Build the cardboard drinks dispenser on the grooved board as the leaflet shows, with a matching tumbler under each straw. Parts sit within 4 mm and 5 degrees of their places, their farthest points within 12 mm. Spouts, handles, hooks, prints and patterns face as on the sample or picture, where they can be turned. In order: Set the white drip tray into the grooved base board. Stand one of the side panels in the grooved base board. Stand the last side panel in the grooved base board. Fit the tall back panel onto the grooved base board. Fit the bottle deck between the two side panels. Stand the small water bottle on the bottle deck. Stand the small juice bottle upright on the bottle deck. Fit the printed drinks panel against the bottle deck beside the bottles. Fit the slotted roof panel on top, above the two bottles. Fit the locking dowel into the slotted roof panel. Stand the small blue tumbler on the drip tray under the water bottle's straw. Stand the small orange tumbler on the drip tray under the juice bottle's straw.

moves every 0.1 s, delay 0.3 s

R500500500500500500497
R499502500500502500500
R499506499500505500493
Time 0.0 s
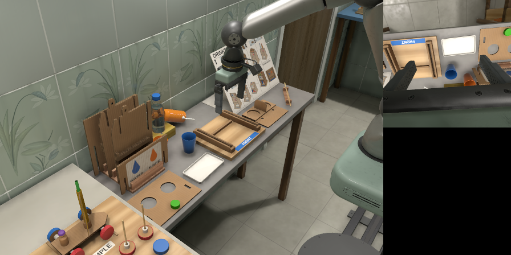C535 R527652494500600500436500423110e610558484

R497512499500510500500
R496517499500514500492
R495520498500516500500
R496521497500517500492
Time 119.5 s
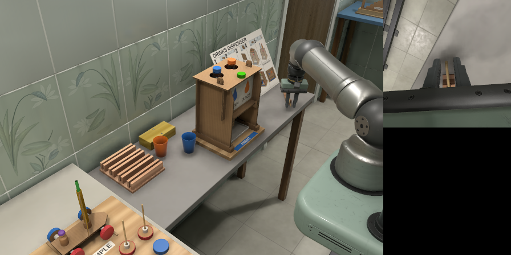C535 R609718597500600500400500508022e592619518

hold
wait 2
R500485500
R499471499
R495467493500501500500
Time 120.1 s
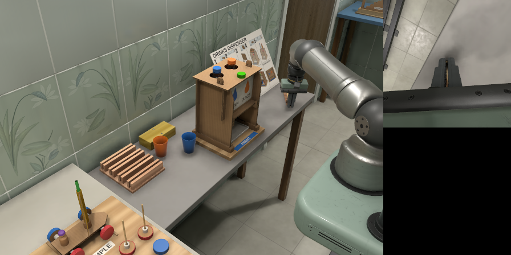C535 R609718597500600500400500508003e592619518

R490471486500502500500
R482469477500503500500
R477465470499505500500
R474464467499505500500e468455476
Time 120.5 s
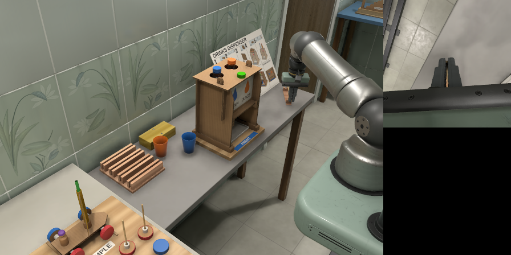C535 R609710597500600500400500509003e589610516

R474464467499505500500e470458473
R475464466499505500500e474460471
R475463466499505500500
R474464467499505500500
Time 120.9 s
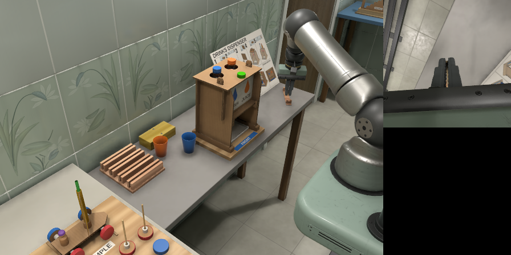C535 R599693584500600501401500515003e577590508

R475464468500505500500
R475463467500505500500
R474463467499505500500
R473464467499505499500e486473461
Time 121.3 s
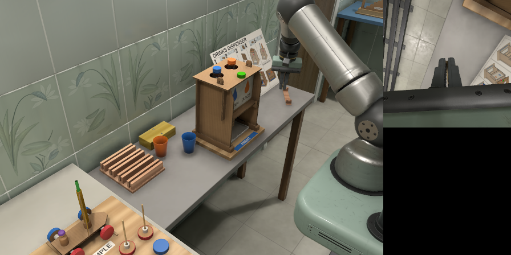C535 R589679571500600500402500522003e567572494

R473466467499505499500e488475459
R471469465499505500500e491476459
R469472465500505500500e493478459
R466476465500505500500e495481459
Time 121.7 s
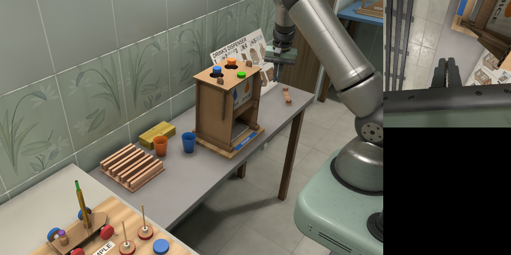C535 R576661555500600501405500530003e561558477

R464480464499505500500e496485461
R462485464499506500500e495488463
R460489464500506500500e495490465
R459493464500505500500e495493467
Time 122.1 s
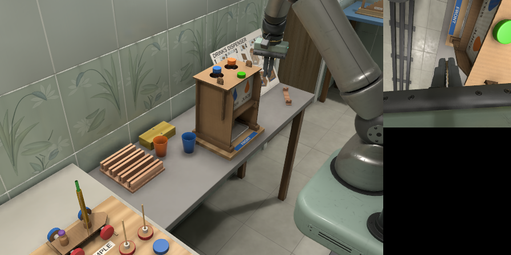C535 R563649539500600501407500537003e558548459

R458496464500504500500e494496469
R458497464499505500500e493499471
R458497465499505500500e494500472
R458497465500505500500e494501473
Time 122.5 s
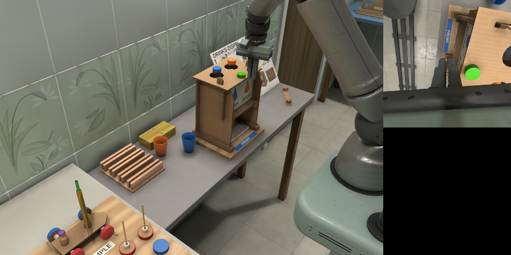C535 R546644523500600501411500545003e556544443

R458497464500505500500e493502473
R457497464500505501500e493504475
R457498464500505501500e493506476
R458497465500505500500e492507477
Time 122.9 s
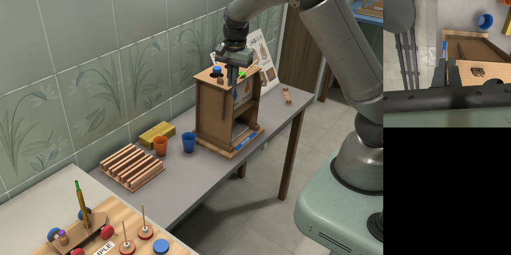C535 R527642507501600500414500552003e553544430

R458498465500504500500e490509479
R457500466499504500500e488511481
R457502468499505501500e486514484
R461506476500504501500
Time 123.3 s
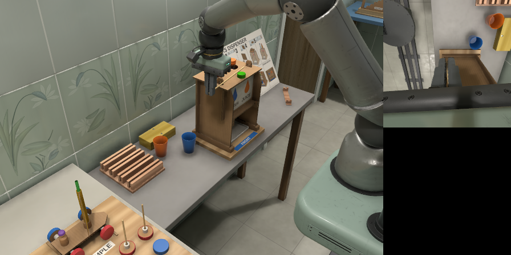C535 R509641492500600501419500558003e550546419

R467510485500502500500
R474514496500501500500
R481516504
R490511504
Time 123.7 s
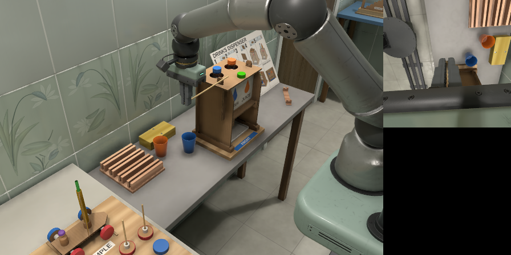C535 R490642478500600500423500563003e544552412

hold
hold
hold
hold
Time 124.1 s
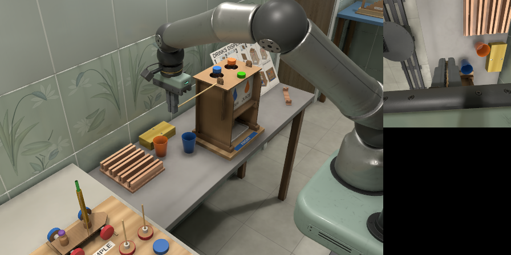C535 R482648478500600500423500564003e537558413

hold
hold
R500499501
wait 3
R503501503
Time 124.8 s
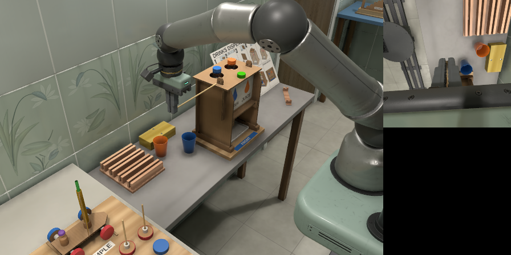C535 R482648478500600500423500564003e537558413

R506501506
R507501507
R506501507
R505500506
R504500506
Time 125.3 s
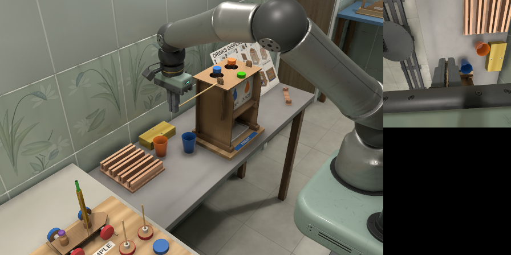C535 R483648479500600500423500564003e538558414

R504500505
R504500505
R503500503
hold
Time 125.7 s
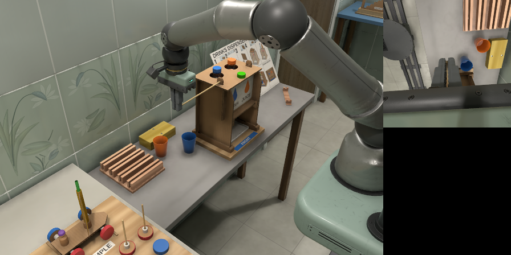C535 R485648482500600500423500564003e538557416

hold
hold
R508500510
R516500519
R521500525
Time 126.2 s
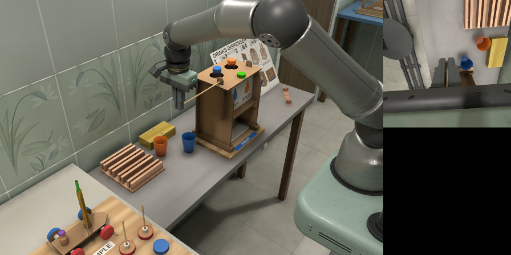C535 R486648483500600500423500564003e538557417

R522500525e501499513
R522500526
R522500526
R522500526
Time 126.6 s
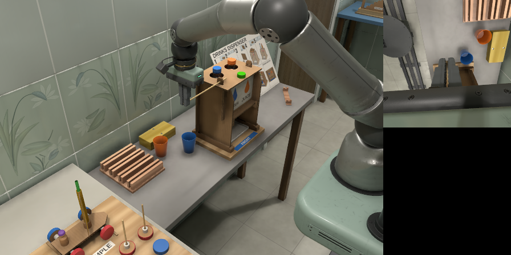C535 R491648489500600500423500564003e539555421

R522500526
R522500526
R522500526
R518500521
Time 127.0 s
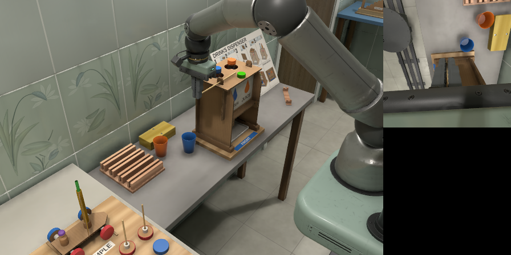C535 R502648502500600500423500564003e540555427

R514500516
R507500508500501499500
R502500502
Re497502498
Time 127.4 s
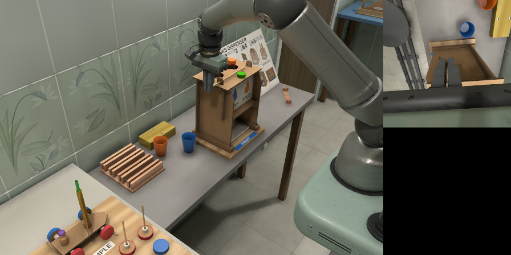C535 R511648512500600500423500564003e541554435

hold
hold
R502500502
R504500504500500501500
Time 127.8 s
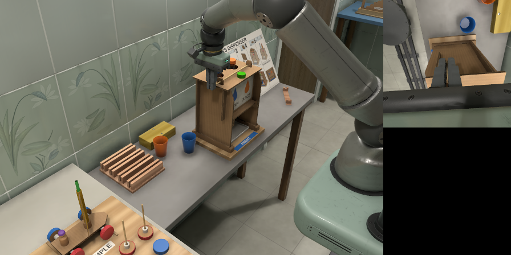C535 R513648515501600500423500564003e541555436

R505500506
R505500507
R506500508
R508500508
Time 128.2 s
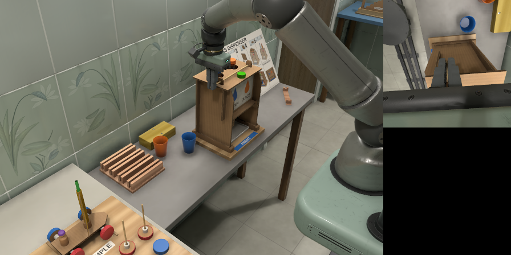C535 R513648515500600500423500564003e541555437

R509500509
R508500510
R505500506
hold
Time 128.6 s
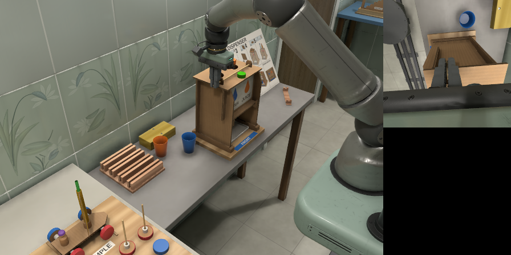C535 R516648519500600500423500564003e542555439

hold
hold
R500500500500500500517
hold
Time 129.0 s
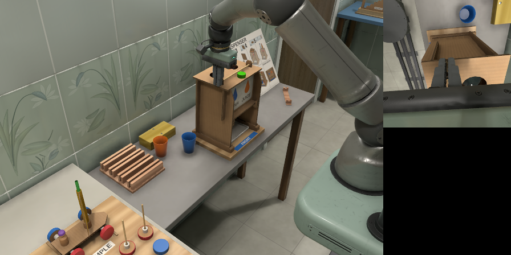C535 R519648521500600500423500564003e542555441

hold
hold
R500498500
R498488499
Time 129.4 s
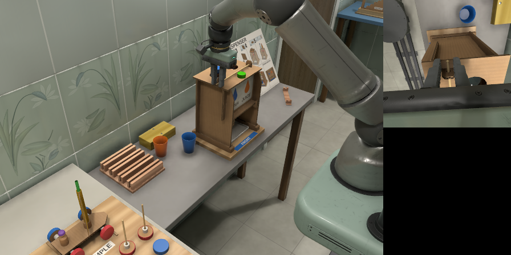C535 R519648521500600500423500564020e542555441

R497479498
R498481498500502502500
R499488498499505505500
R499494499499508508500
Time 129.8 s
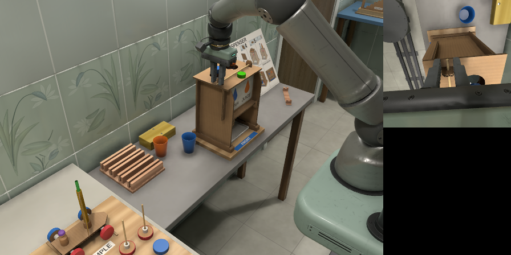C535 R518645521500600500423500564020e543554441

R499498500499510511500e508493501
R499501501498512512500
R500502502498512512500
R501502502499512512500
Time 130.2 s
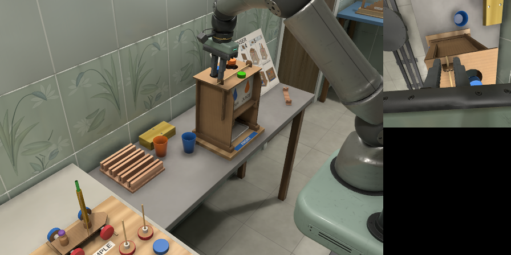C535 R517640520490600499430494571020e547550440

R500502501499512512500
R499501501498512512500
R500501502498512513500
R501501502499511513500
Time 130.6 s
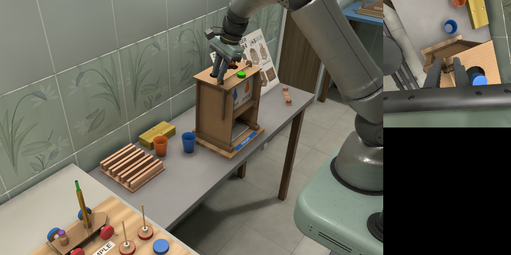C535 R517641521472596501446484583020e551547441

R501501501499511512500
R500501502498511511500
R500501502498510510500
R501500502499507507500
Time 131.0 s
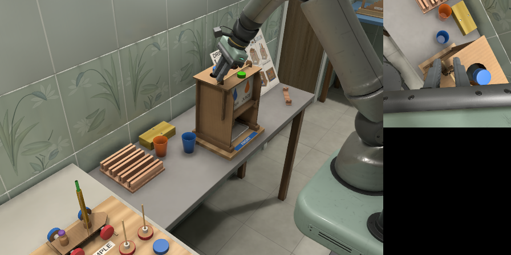C535 R517641522457590504463478590020e557543442

R500500500500504504500
R500500500500502502500
hold
hold
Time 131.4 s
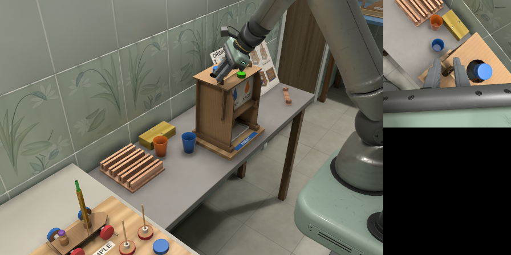C535 R517641522445583509480476595020e561541444

hold
hold
B500507500
B500519500
B500532500
